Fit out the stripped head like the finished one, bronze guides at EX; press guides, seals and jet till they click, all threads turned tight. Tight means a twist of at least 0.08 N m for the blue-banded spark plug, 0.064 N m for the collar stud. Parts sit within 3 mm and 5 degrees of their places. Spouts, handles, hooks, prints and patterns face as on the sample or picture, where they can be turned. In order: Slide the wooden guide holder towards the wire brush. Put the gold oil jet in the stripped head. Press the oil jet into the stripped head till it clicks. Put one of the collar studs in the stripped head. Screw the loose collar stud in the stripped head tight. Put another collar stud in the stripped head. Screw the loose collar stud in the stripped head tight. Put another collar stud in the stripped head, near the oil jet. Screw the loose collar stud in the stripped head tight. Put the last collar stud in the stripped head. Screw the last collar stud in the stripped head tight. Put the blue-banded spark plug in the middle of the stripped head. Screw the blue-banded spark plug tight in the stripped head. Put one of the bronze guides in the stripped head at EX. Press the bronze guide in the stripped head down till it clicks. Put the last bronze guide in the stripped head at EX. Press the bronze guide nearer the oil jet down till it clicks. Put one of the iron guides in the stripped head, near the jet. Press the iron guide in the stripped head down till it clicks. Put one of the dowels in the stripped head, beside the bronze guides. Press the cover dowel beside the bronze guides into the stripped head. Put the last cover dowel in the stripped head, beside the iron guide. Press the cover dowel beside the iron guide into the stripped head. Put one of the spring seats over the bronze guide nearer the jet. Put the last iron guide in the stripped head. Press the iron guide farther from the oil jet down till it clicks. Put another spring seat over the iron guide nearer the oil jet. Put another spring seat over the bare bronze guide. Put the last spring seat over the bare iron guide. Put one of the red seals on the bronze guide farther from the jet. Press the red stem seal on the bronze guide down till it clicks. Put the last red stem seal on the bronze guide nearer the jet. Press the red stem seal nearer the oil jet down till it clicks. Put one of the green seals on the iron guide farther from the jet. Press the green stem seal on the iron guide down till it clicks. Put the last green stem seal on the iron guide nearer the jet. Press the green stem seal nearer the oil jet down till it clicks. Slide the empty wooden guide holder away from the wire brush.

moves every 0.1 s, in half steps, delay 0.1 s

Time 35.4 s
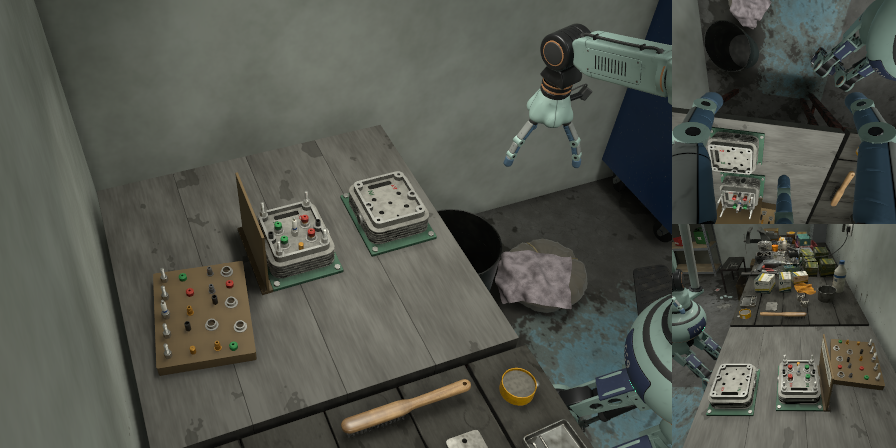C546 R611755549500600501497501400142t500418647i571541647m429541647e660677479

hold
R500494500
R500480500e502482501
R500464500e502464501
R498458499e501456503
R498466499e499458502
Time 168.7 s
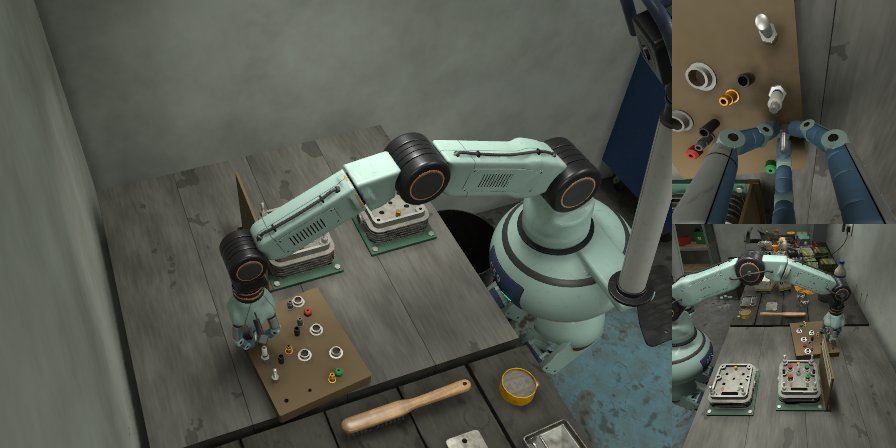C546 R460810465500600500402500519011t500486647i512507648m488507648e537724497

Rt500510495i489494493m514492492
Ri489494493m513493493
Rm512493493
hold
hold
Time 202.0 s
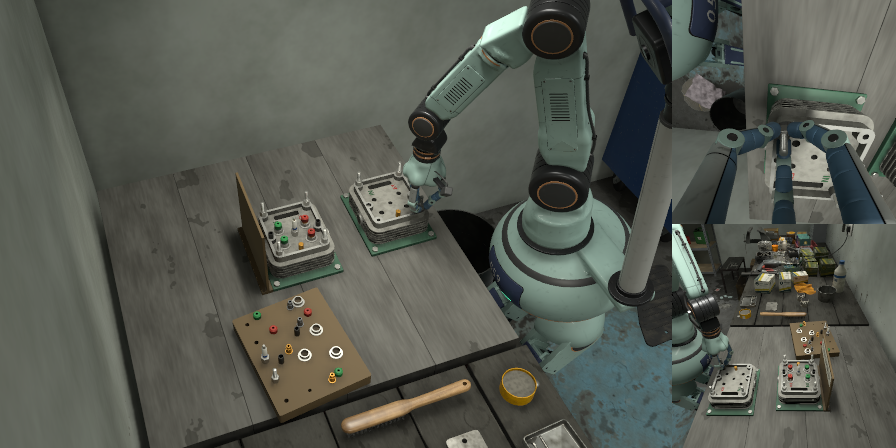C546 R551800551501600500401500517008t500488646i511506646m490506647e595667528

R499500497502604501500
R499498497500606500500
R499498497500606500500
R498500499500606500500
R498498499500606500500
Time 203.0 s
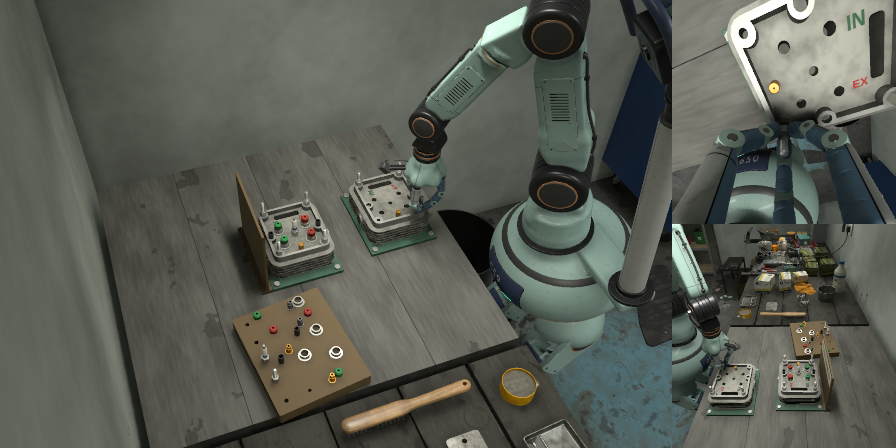C546 R551800551500600500557500582008t500488646i511506646m490506647e595667528

R498498499502606501500
R497498501502606501500i480490487m518486486
R497500501500604500500
R497498503500594500500i478492487m516484487
R499498504500558500500i475495487m513481487
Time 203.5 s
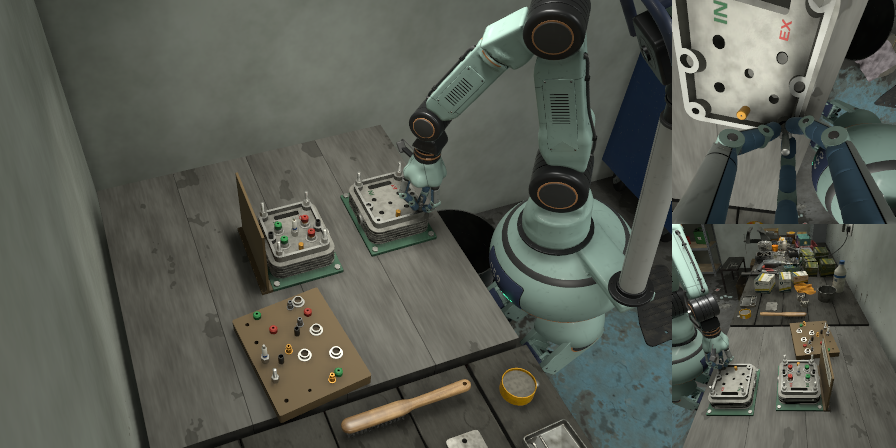C546 R551800550500600500600500497010t500488646i515502646m495510646e595667528

hold
Ri476498487m513477486
hold
Rt500511495i483498492m510483491
Rt500503499i495500498m503495498
Rt500499500i501500500m499501500
Rt500497500i503502500m497502500
Rt500495500i504503500m494502500
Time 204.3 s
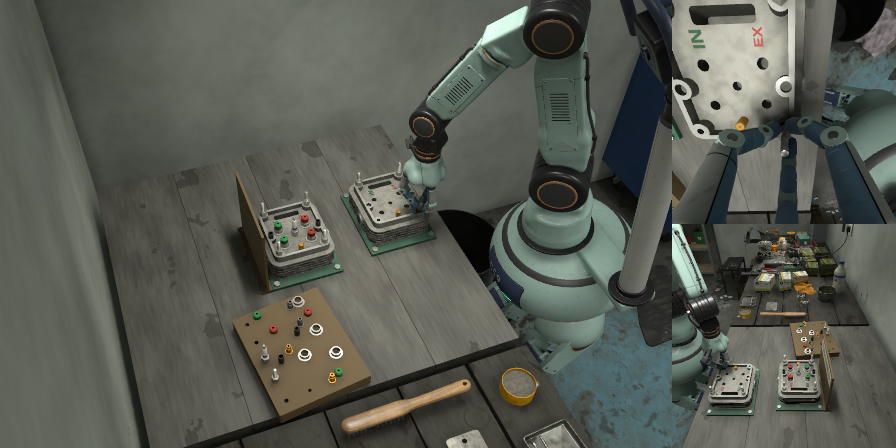C546 R551800551499600499598500480012t500487647i515502646m493512647e595667528

Rt500492500i505507500m490501500
Rt500494500i503507500m491499500
Ri501506500m494498500
Rm497498500
hold
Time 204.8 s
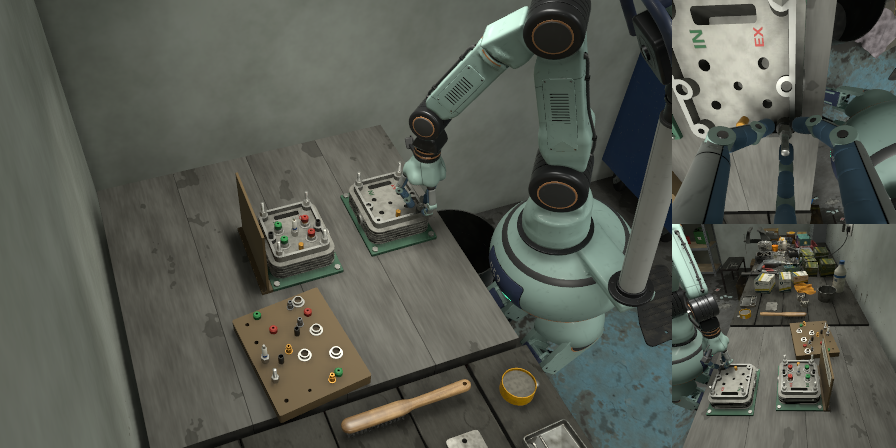C546 R550800551500600500598500480026t500479646i519509646m483513646e595667528

Rm499499500
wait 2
R500470500
R499440497500498500500
R489432485500486500500
R476440469501472498500
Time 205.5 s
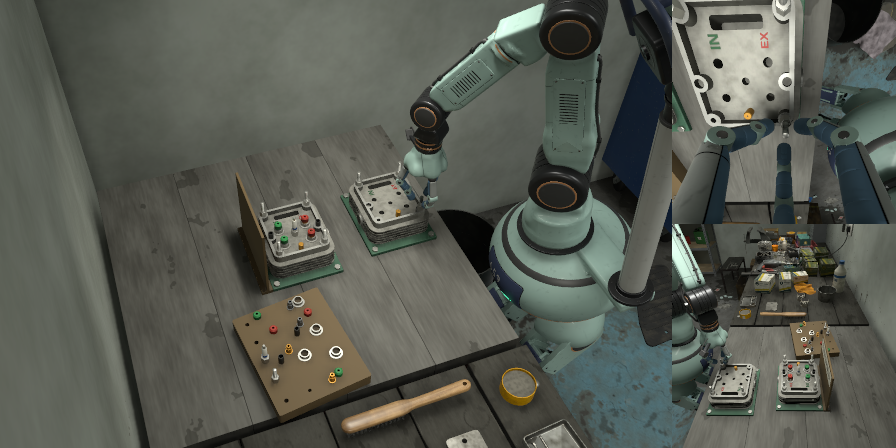C546 R550791550499600500598501482027t500479646i519510646m481511646e602665525

R463460453501464498500
R455482441500464500500
R452496436498464499500
R453502434498464499500
R452504436497464501500
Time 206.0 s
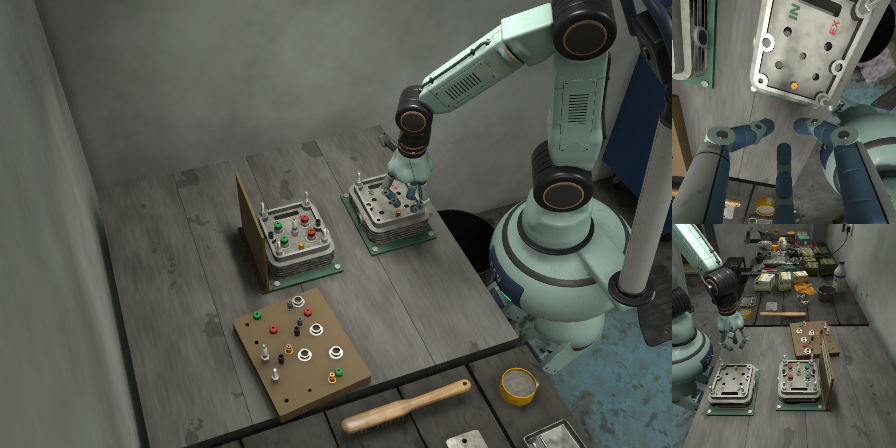C546 R539784536500600501599499516027t500479646i519510646m481511646e605665524

R451504435497464501500
R451504435499462502500
R451506435499464502500
R451506435497464501500
R451504433498464499500
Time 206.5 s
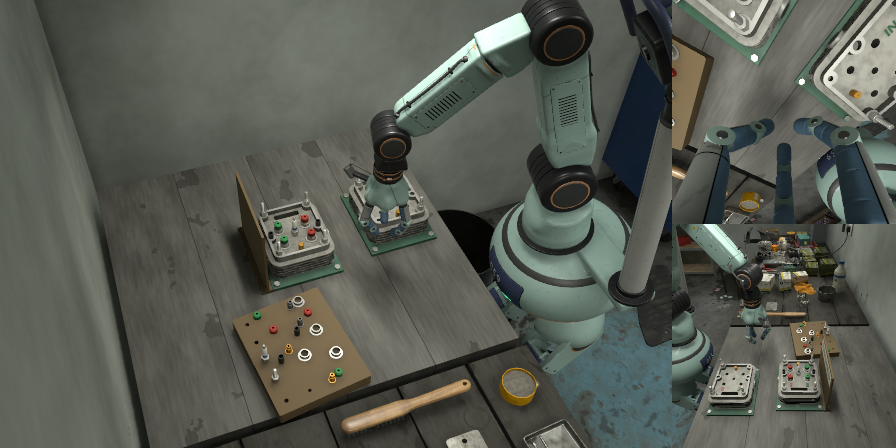C546 R526785517500600501587500549027t500479646i519510646m481511646e594667523

R452504436498464499500
R452504436497464501500
R452504436497464501500
R451504435499464502500
R451506435499464502500
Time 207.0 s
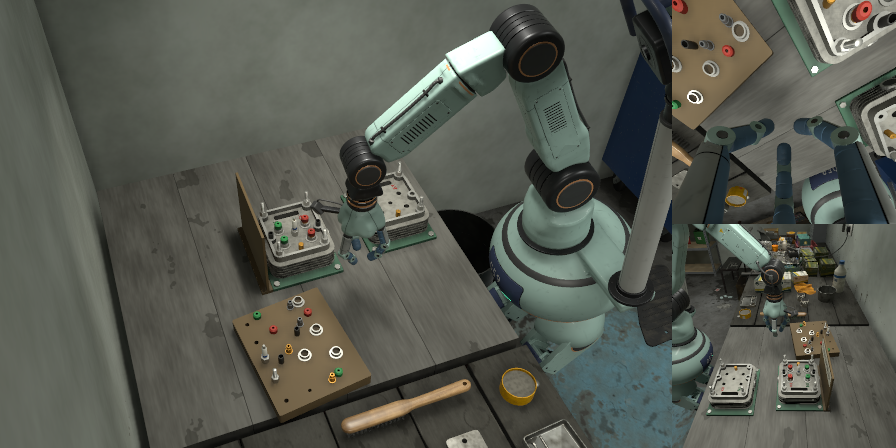C546 R512786499500600500565500576027t500479646i519510646m481511646e581672518

R453506434497464501500
R453504434497464501500
R452504436500464500500
R451504435500464500500
R451504435497464501500
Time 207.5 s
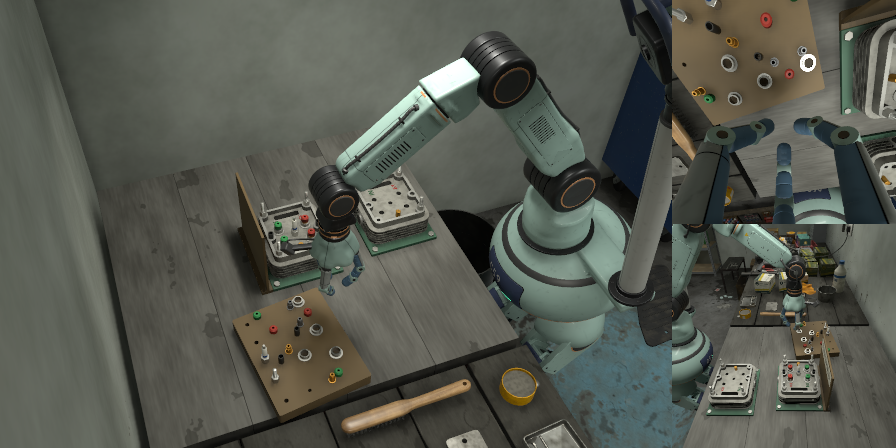C546 R499787481500600501535499594027t500479646i519510646m481511646e569680510

R452504436497464501500
R452506436499464502500
R451506435499464502500
R451504433498464499500
R453506434498464499500
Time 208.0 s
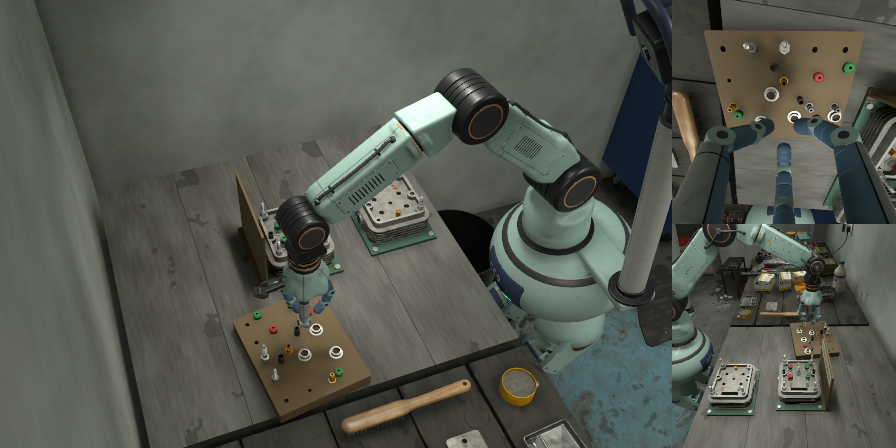C546 R486788463500600500501500600027t500479646i519510646m481511646e558692501

R452508436499464502500
R452512438499464502500
R454518438497464501500
R465528454497464501500
R479532472499468502500
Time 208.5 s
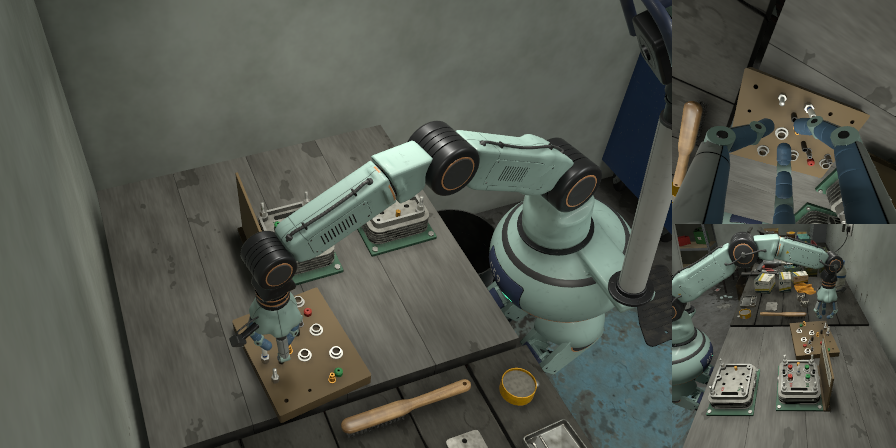C546 R473792446500600500467500594027t500479646i519510646m481511646e547712490

R492520488499480502500
R498506495
hold
hold
R500520500500516500500
R500542500500534500500
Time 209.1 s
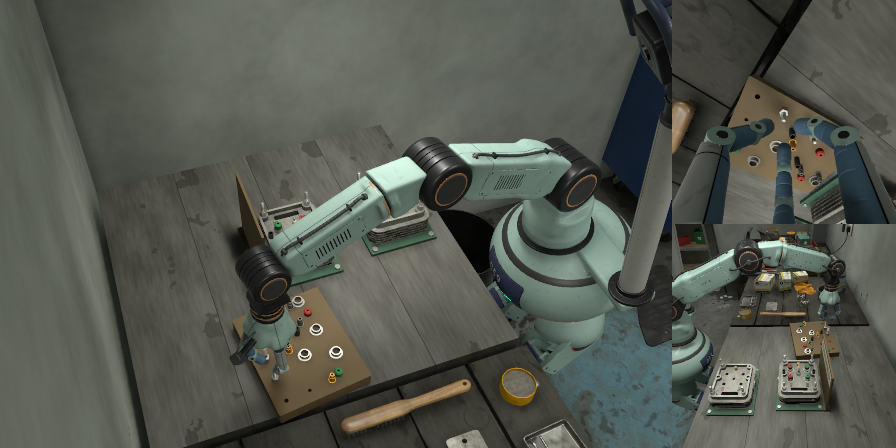C546 R471795443500600500455500589027t500479646i519510646m481511646e545718487

R500554500500538500500
R499556502500536500500
R499548502500524500500
R500532500
R503516499
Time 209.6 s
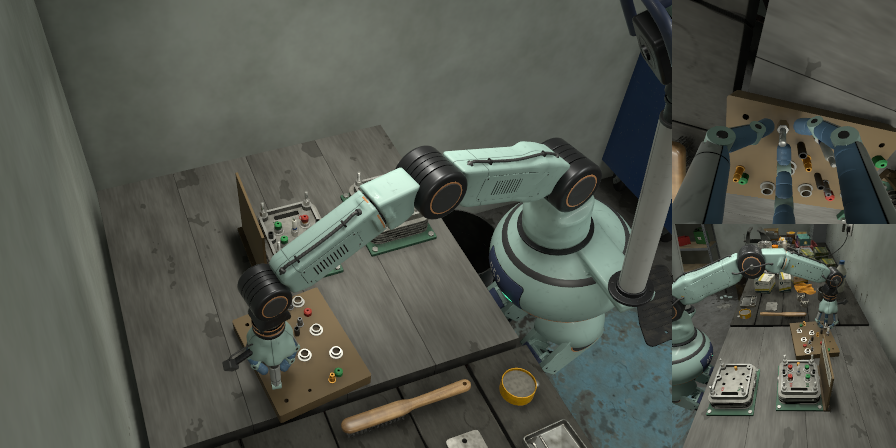C546 R471809443500600500483500599027t500479646i519510646m481511646e543723486

R500504500500500500500
hold
R500500500t500505500i496498500m504498500
hold
Rt500505500m504498500
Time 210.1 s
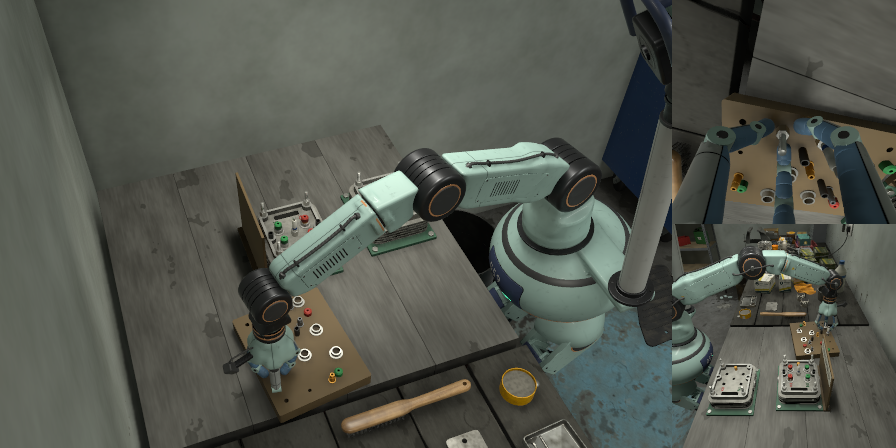C546 R471811443500600500484500599026t500480646i518510646m482511647e542724486

Rt500505500i496498500m504497500
Rt500505500i496498500m504497500
Rt500505500m504497500
Rt500499500i496498500m505498500
Rt500499500m501500500
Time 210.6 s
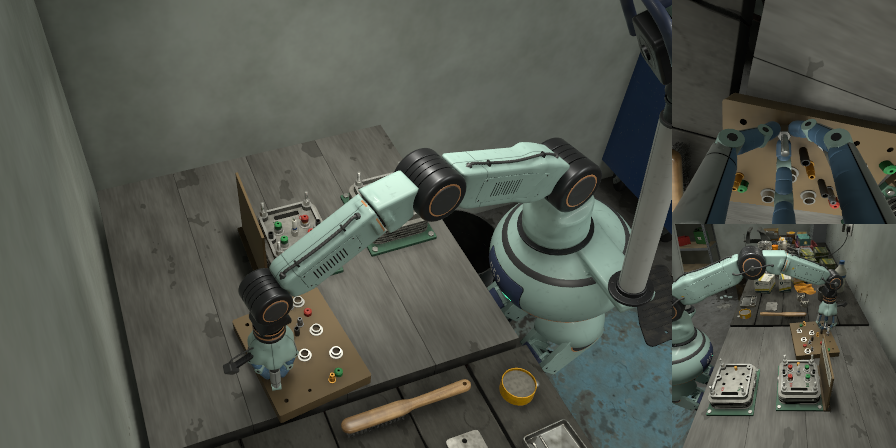C546 R471810443500600500484500599012t500487647i513507646m487507647e543724486

Rt500504498i497499498m504498497
Rt500510496i491495495m510494494
Rt500514494i487493492m515491491
Rt500510496i489494494m512493494
hold
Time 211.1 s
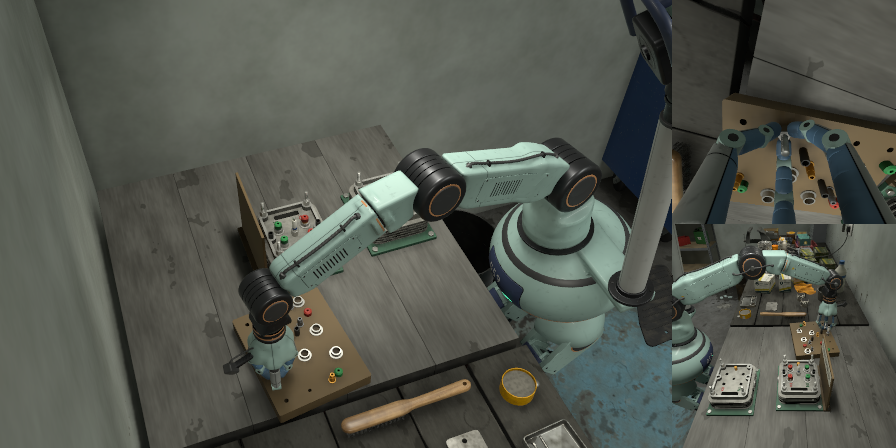C546 R471811443500600500484500599009t500488646i511506646m489506646e542724486

hold
R500482500m512493493
R500466500500498500500
R501458503500484500500
R502456505500470500500
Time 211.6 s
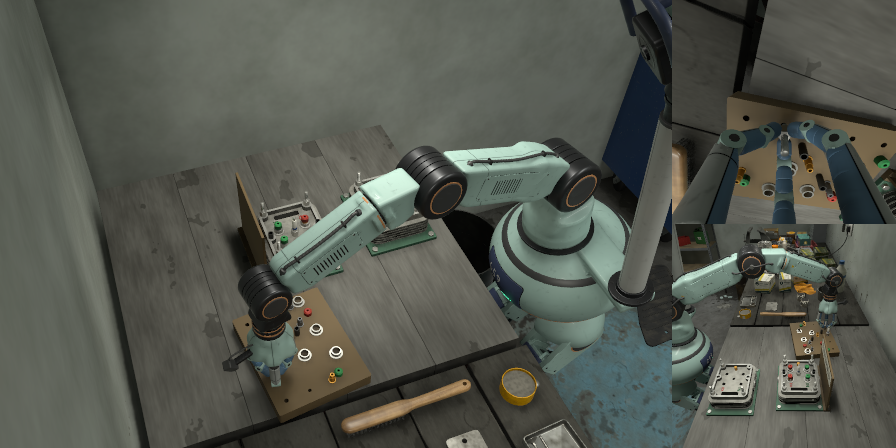C546 R471807443500600500483500599009t500488647i511507646m489507647e543722486

R507460516500464500500
R514470525500464500500
R519480533500462500500
R522490537500462500500
R521494539501464498500
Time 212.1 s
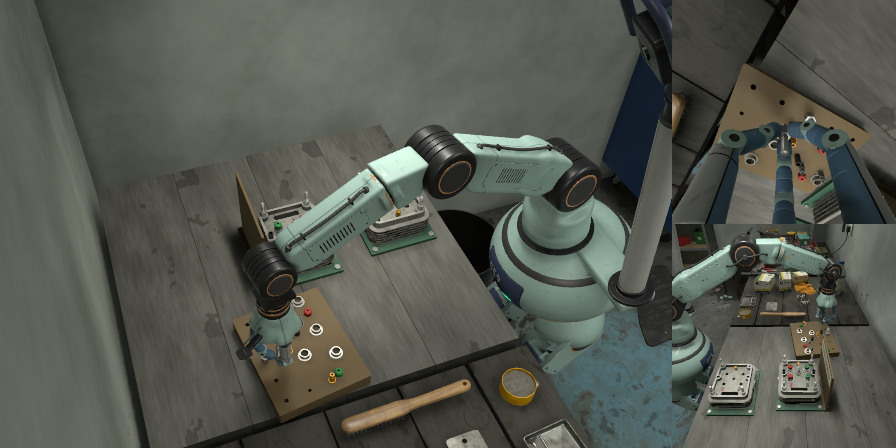C546 R474798448500600500453500588009t500488647i511507646m489507647e546712490

R520494540501464498500
R520496540500464500500
R523496539500464500500
R523498539500464500500
R522498541500464500500t500509495m512494493
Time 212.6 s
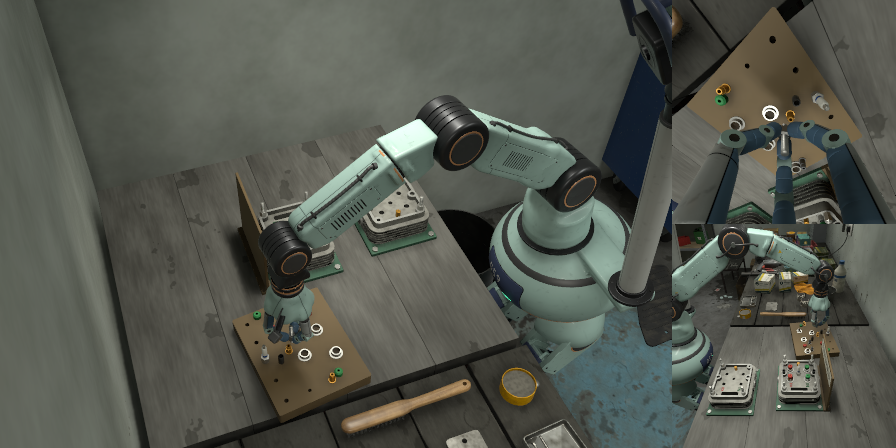C546 R480797459500600500425500566009t500488647i511507646m489507647e551701496

R521498539501464498500
R521498539501464498500
R521498539500464500500
R523498539500462500500
R522496541500462500500
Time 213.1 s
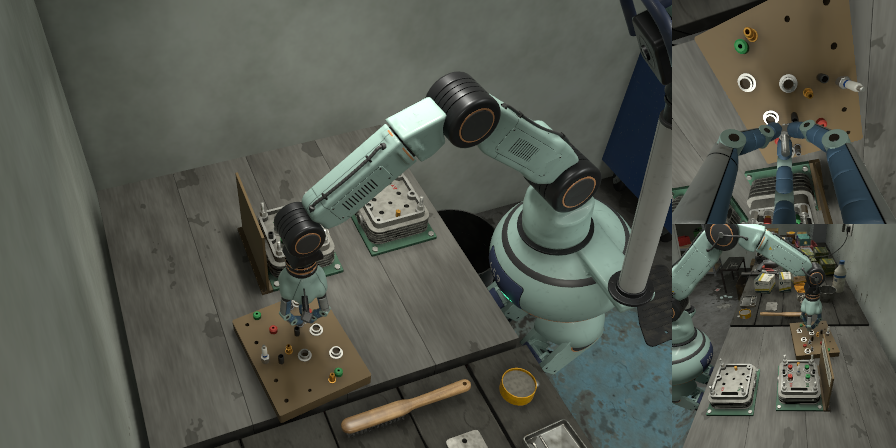C546 R486796470500600500407500536009t500488646i511507646m489507646e556694502

R520498540500464500500
R521498539501464498500i489495494
R521498539501464498500
R521498539500464500500
R523498539500464500500
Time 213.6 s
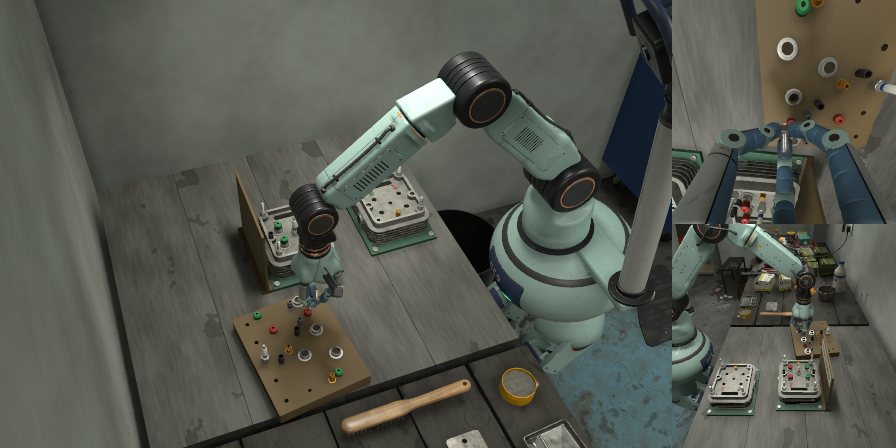C546 R492796481500600500400500502009t500489646i511507646m490507646e560687508

R523498539500464500500
R521498539500462500500
R520496540500462500500
R521498539501464498500t500510495i488494493
R521498539501464498500t500509496i488495494
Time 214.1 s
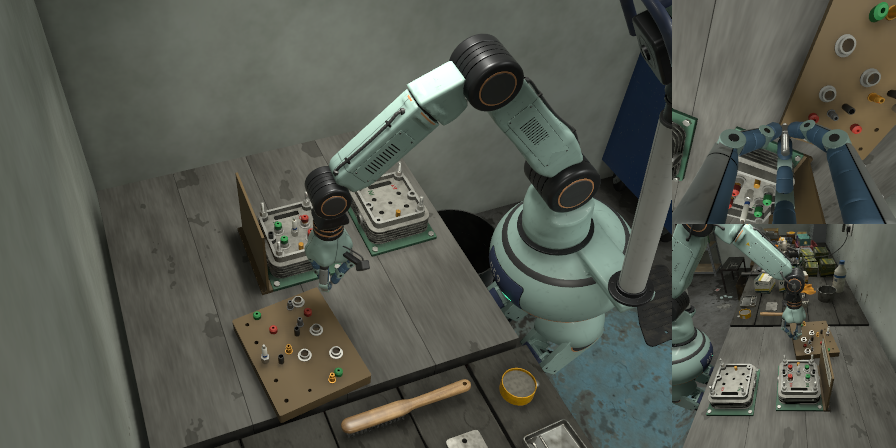C546 R498795492500600500406500466009t500489646i511507646m490507646e565682513

R521498539500464500500
R523498539500464500500
R522498541500462500500
R521498539500462500500
R521498539500464500500t500509495i488494493m512493493
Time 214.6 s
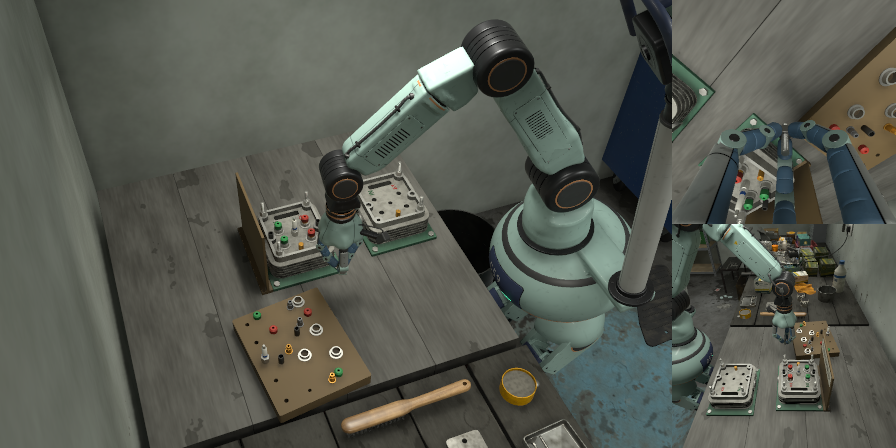C546 R504795503500600500423500436009t500489646i511507646m489508646e570678517

R521498539500464500500m511493494
R521498539500464500500
R520498540500464500500
R523498539501462498500
R523498539503464499500
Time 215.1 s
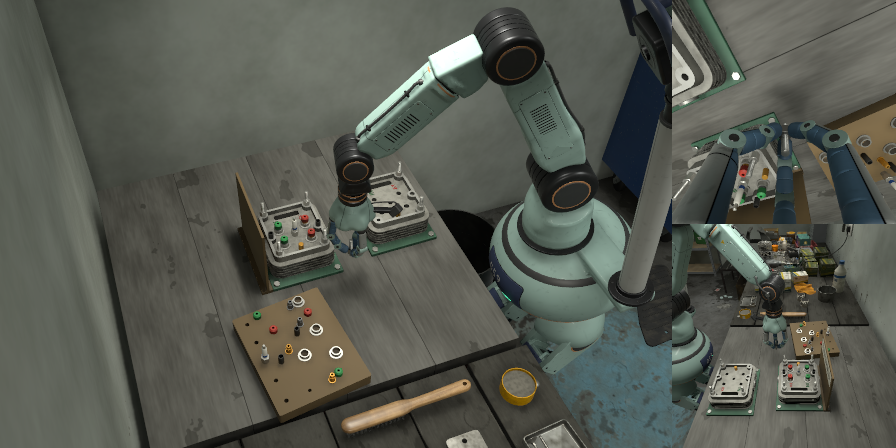C546 R510794514500600499450499413009t500489646i511507646m489507647e575675521

R521496539502464501500
R521498539500464500500
R521498539500462500500
R521498539500462500500
R523500539500464500500
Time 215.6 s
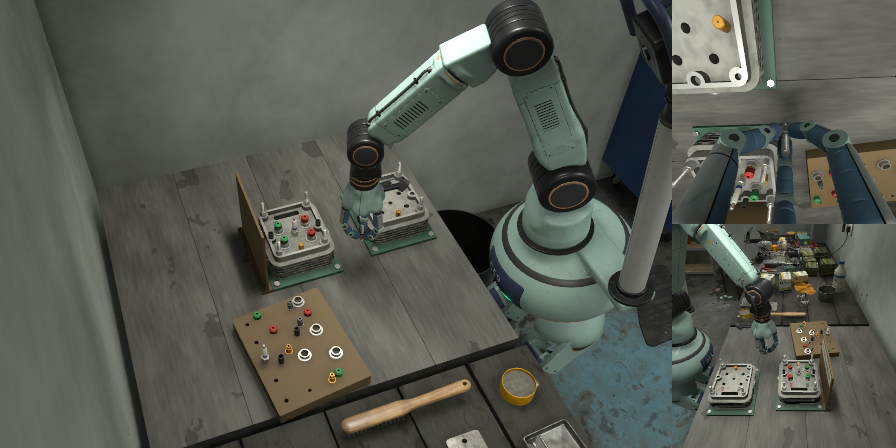C546 R516794525500600500484500401009t500489646i511507646m489507647e580672524

R522500541500464500500
R522500541500464500500
R521500539500462500500
R520502536500466500500
R513502522502480501500i488495494m512494494
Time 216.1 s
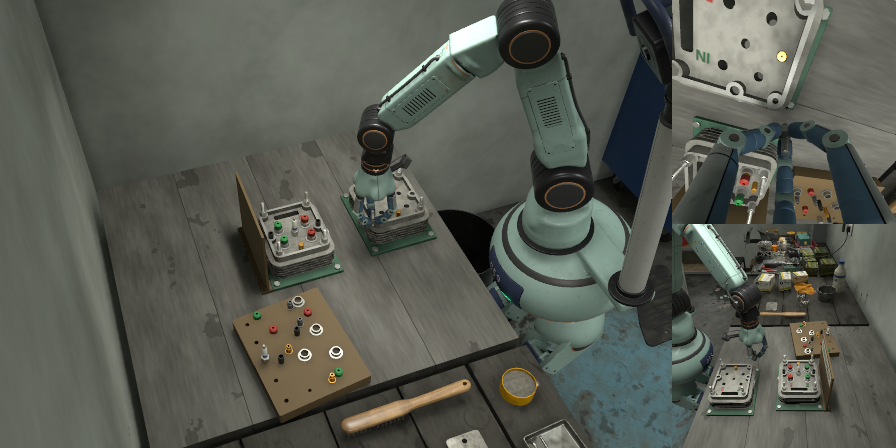C546 R522794536500600500519500402009t500489646i511507646m489507647e583671527

R504502506503492499500
hold
R498500499
hold
hold
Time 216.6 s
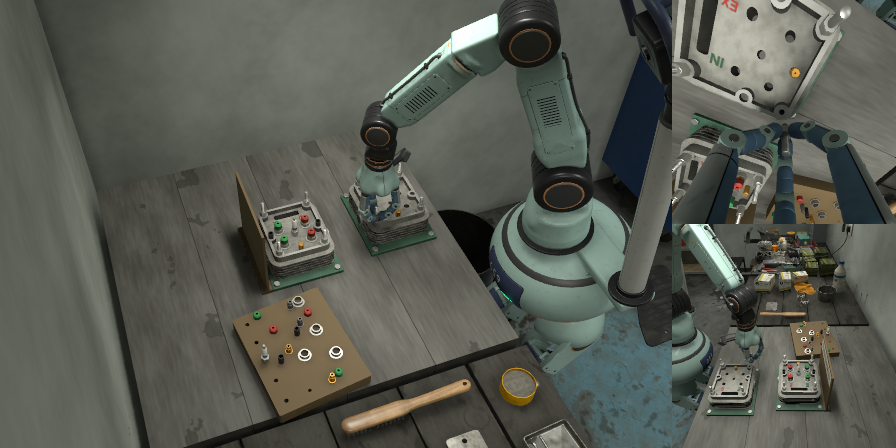C546 R524794539500600501528500404009t500489646i511508646m489508647e584671527

R507506514500484500500
R513512522500472500500
R510510517499480502500
hold
hold
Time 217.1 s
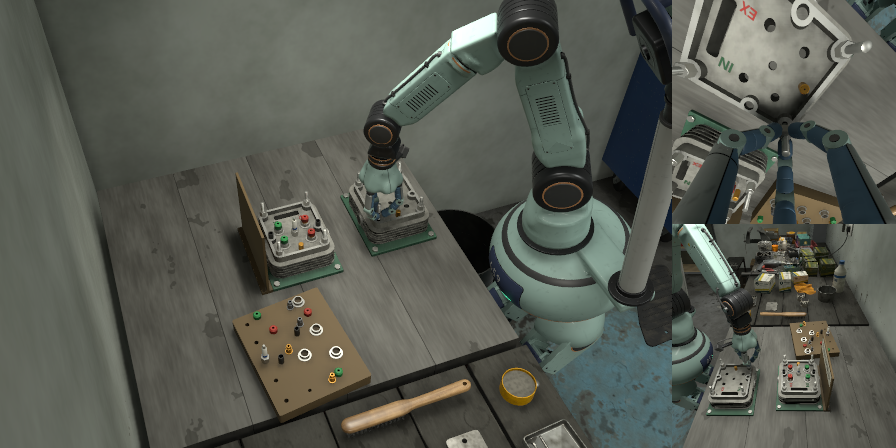C546 R526796542499600500541500409009t500489646i511508646m489508647e584671528

hold
R498502499496500499500
R498504499494500500500
R500506500496500500500
R502506501
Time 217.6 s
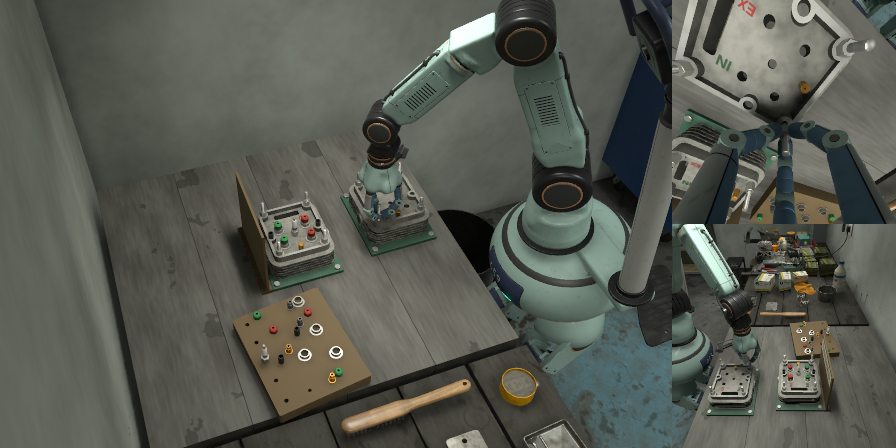C546 R525797542500600497541498409009t500489646i511508646m489508647e583671528

R500506500
R500506500
R500508500i487494493m513493493
R500508500t501509496m512491493
Rt501509496
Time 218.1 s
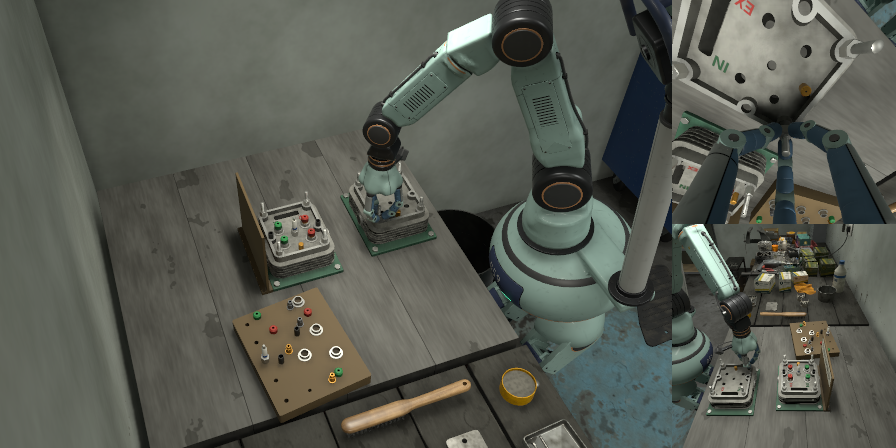C546 R526798542500600497541498409009t500489646i511507646m490508647e582671529

Rt501510495i485493491m514491491
Rt501512494i484492490m516491490
Rt501512494
R499504497500502500500t501512494m516491490
R499504497503512499500t501512494i485493491
R499504497507528499500
R501504498505560498500
R501504498503590499500
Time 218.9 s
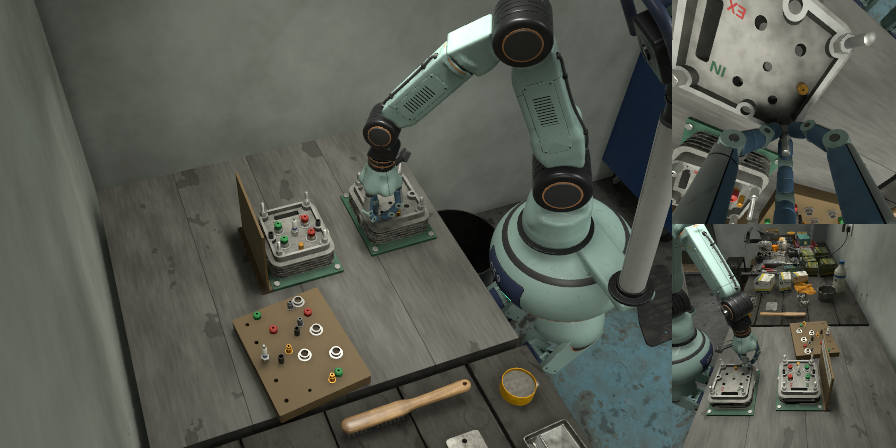C546 R526798542500600500531500405008t500489646i511507646m490508646e582671528

R501504498500604500500t501512494i483493491
R501504498500606500500
R499504497501606498500
R499504497501606498500
R499504497500606500500
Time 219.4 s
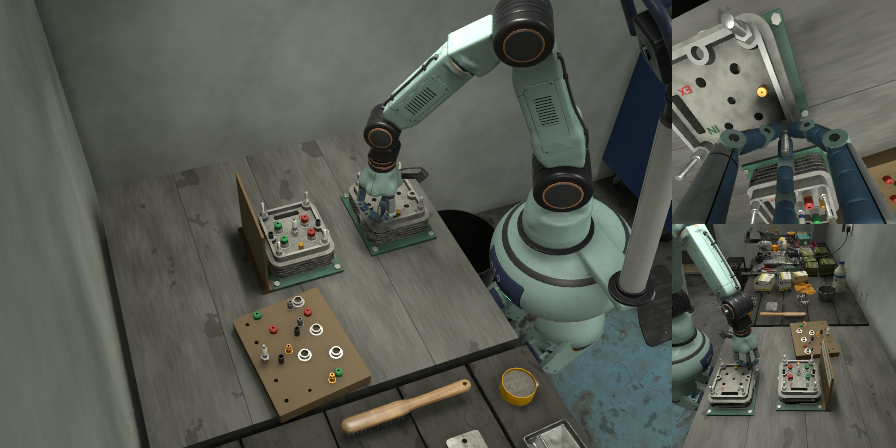C546 R526799542500600500443500418008t500489646i511506646m490507646e582671528

R499504497500606500500t501513493m516492490
R498504499500604500500
R498504499500606500500
R496502499501606498500
R496502499501606498500
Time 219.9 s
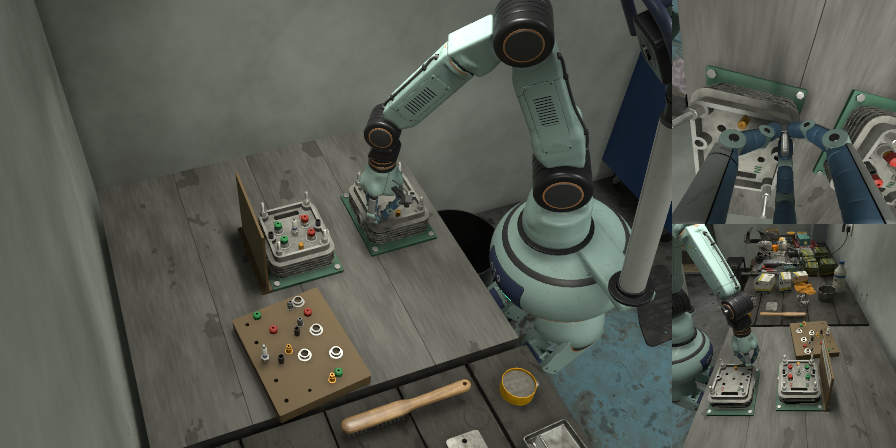C546 R526799542500600500400500503008t500489646i511506646m490508646e582671528

R496504499502606501500
R498504499502606501500t501513493
R498502499500606500500t501512494
R497502501500606500500t501512493i485493491m516492490
R497502501500606500500t501512494i484493491
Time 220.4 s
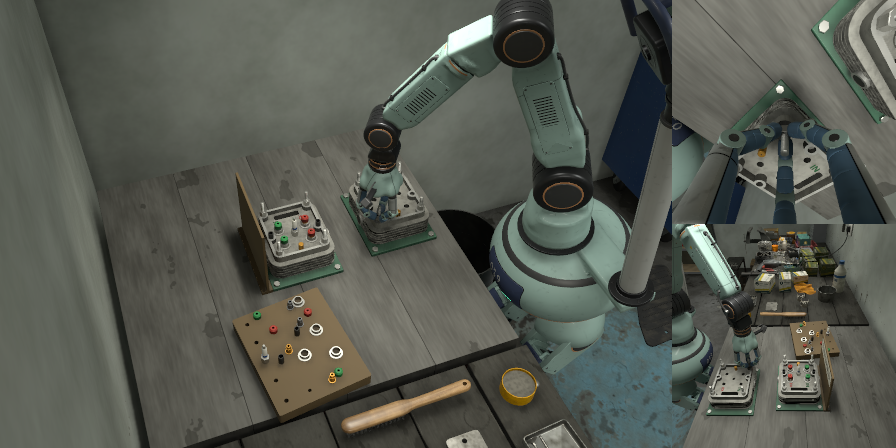C546 R526799542500600500448500585008t500489646i511507646m490508646e582671528

R497502501500604500500
R497502501503606499500
R497502501503606499500t501512494
R497502501500604500500t501512494
R499502502500604500500t501512494
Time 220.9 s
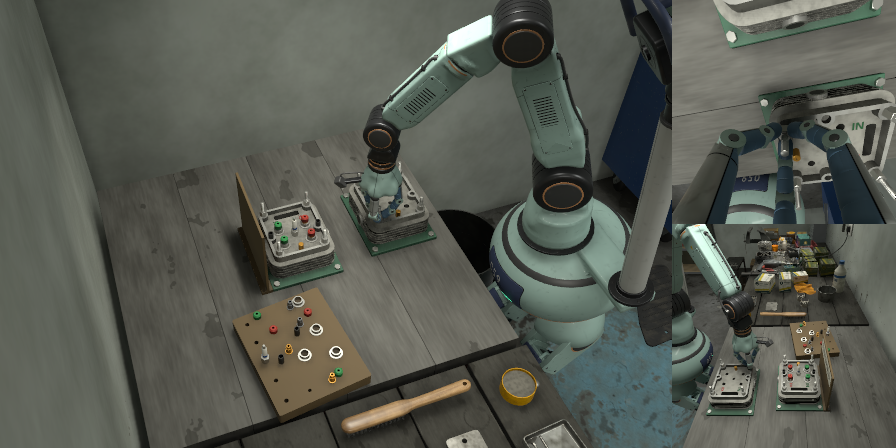C546 R526799542500600500544500590008t500489646i511507646m490508646e581671528

R499502502502606501500t501512494m517492490
R500502500503602499500t501509495i488494493m513494493
R500502500500586500500t500503499i496498498m504498498
R499502502500562500500t500499500i501500500m499500500
R502502501500534500500t500496500i502502500m497501500
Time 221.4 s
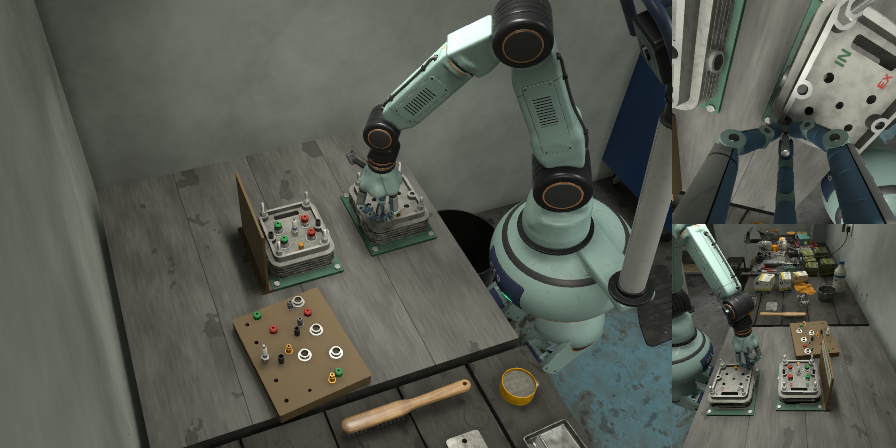C546 R525799542500600500598500519009t500489646i512507646m490509646e582671528

Rt500495500i504503500m496502500
R500502500t500492500i506504500m493502500
Ri504502500m495501500
Rt500496500
R500500500500498500500t500499500
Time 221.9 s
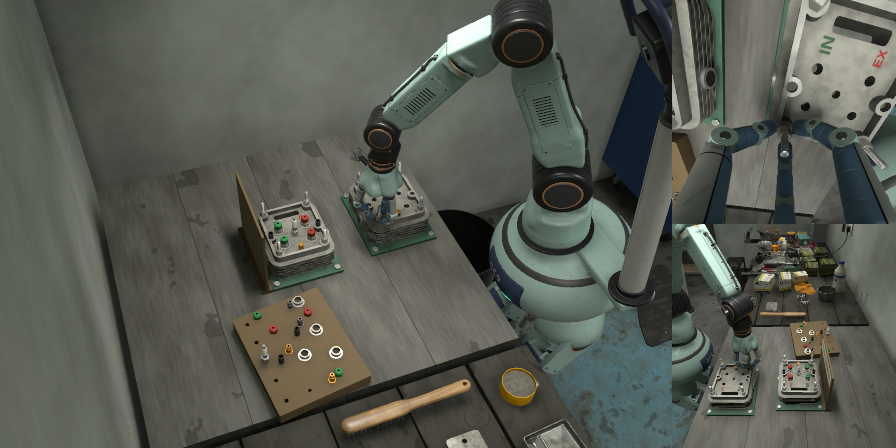C546 R526799542500600500600500504023t500480646i517510646m484510646e581672528

R500498500500484500500
R500496500500464500500m499500500
R500498500500432500500
R500500500500404500500
R500500500500392500500
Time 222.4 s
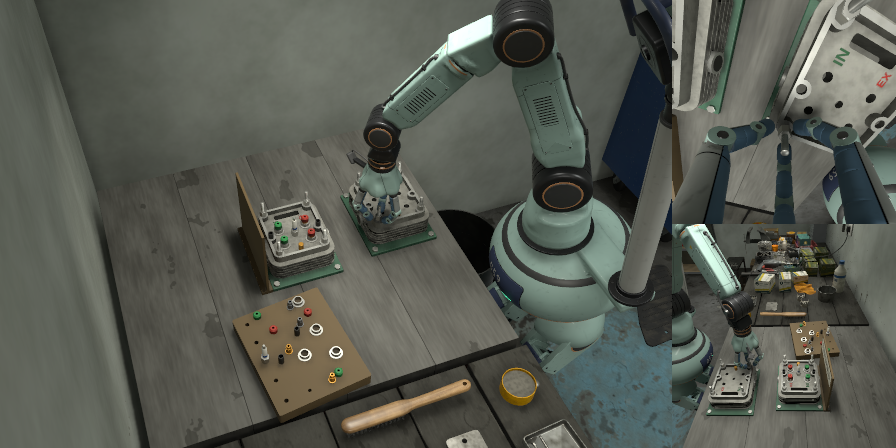C546 R526799542500600500594500533025t500479647i518510646m483510646e582671528

R500500500500390500500
R500500500498390499500
R500500500498390499500
R499500502499390502500
R500500500499390502500
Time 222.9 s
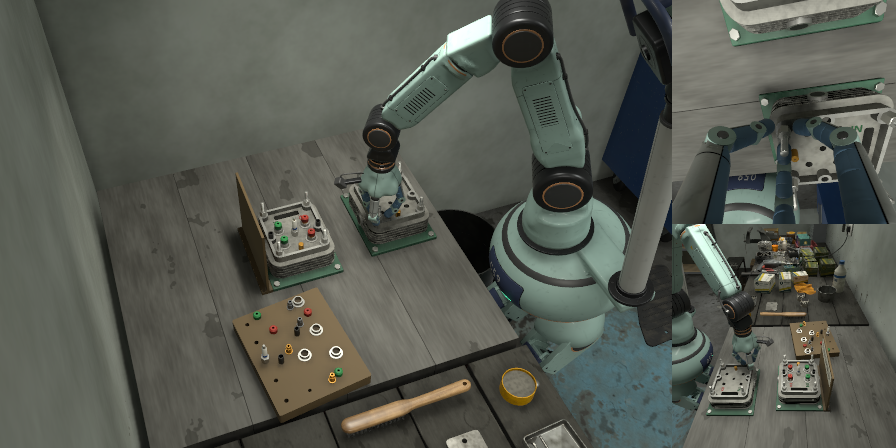C546 R526799542500600500521500598025t500479647i518510646m482510646e581671528

R500500500498392499500
R500500500498390499500
R500500500500390500500
R500500500499390502500
R500500500500390500500
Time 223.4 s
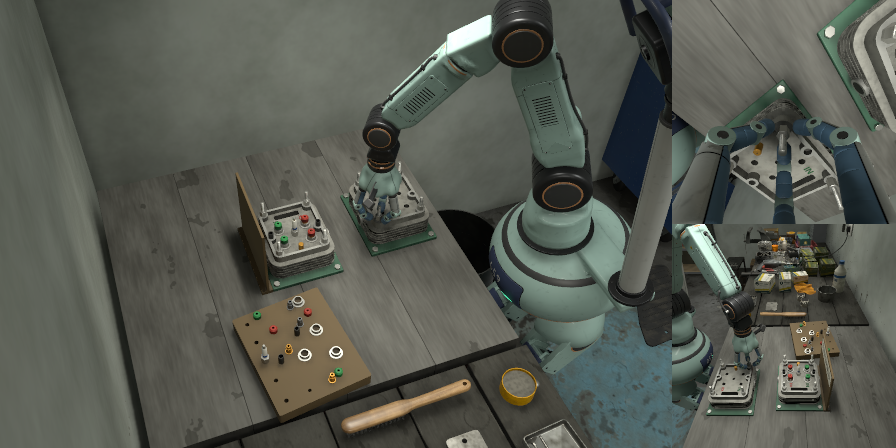C546 R525799542500600500425500567025t500479647i518510646m482510646e582671528

R500500500500392500500
R500500500498390499500
R502500501498394499500
R500500500500396500500
R500500500499398502500
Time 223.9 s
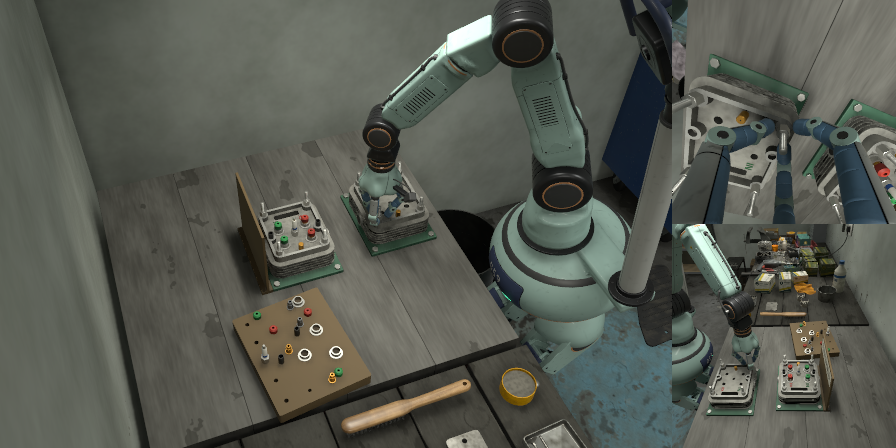C546 R526799542500600500405500470025t500479647i518510646m482510646e581671528

R500500500499398502500
R500500500500398500500
R500500500500398500500
R500500500500400500500
R500500500500398500500
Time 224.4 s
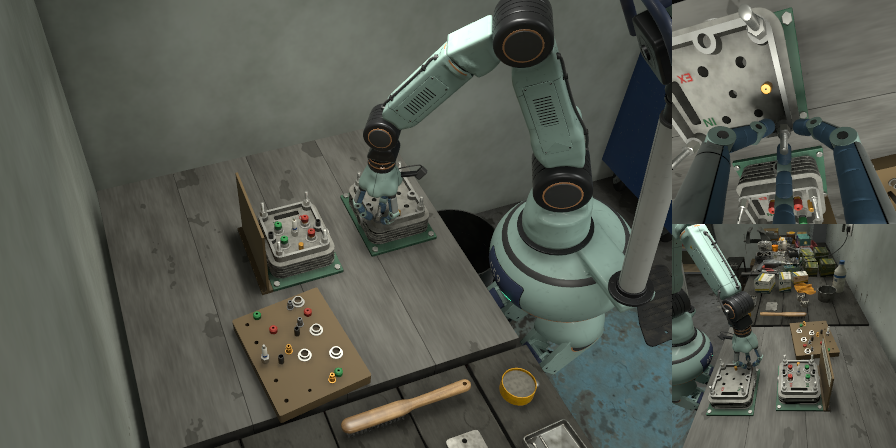C546 R526799542500600500471500404025t500479647i518510646m482510646e582671528

R500500500500402500500t500505500i497498500m503498500
R500500500500418500500
R500500500500440500500t500505500m503498500
R500500500498468499500t500505500i497498500m504498500
R500500500498490499500t500505500i497498500m504498500
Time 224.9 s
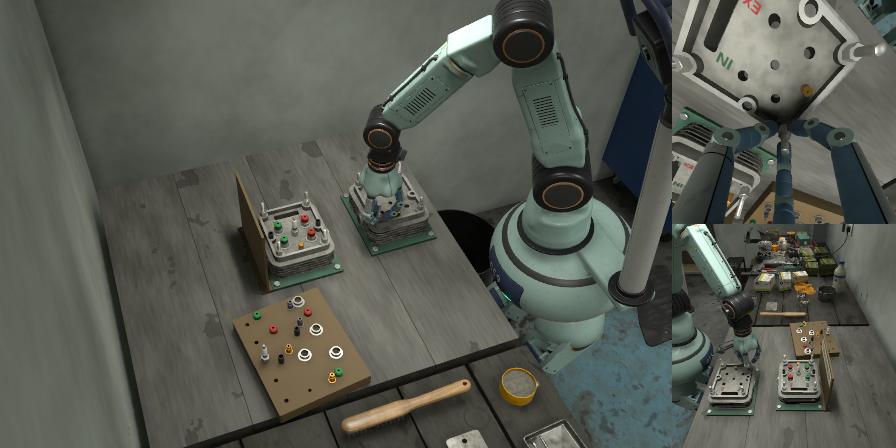C546 R526798542500600501550501413018t500484647i515509646m485509646e582671528

Rt500505500i497498500m504498500
Rt500499500i496498500m504498500
R501500498502508501500i501500500m502499500
R501502498502544501500t500506497i494497497m505497497
R500502500500580500500t500512494i489494493m511493493
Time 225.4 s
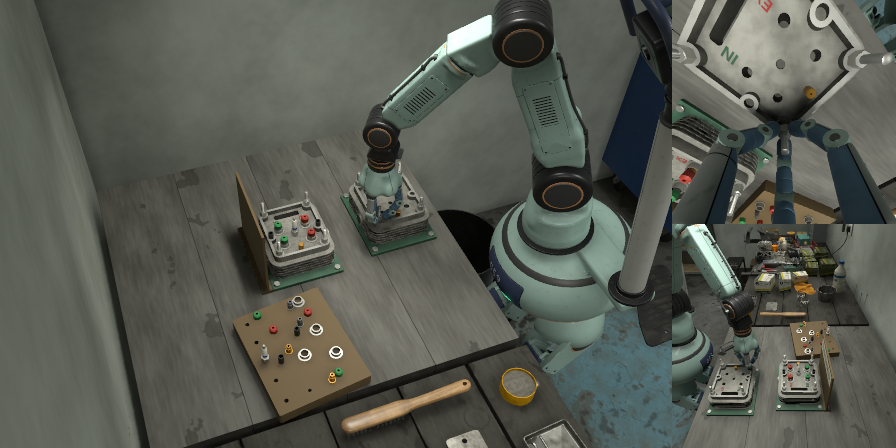C546 R526798542500600500552500414012t500486647i513507647m488507647e582671528

R499500502500598500500t500516492i484492490m515491490
R500500500500602500500m514491491
R501500498500602500500t500513493
R500500500500600500500
R500498500501602498500i486492492
